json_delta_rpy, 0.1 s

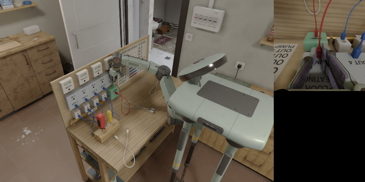R 827 -27 1006, 21 -1 -98, 0 100 -1, 13. Base. Camera -125 860 1919, 49 -62 -62, -78 -63 1

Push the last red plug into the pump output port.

{"arm": {"rotation": {"roll": 0.4, "pitch": -0.2, "yaw": 0.3}, "grip": 0.23}}
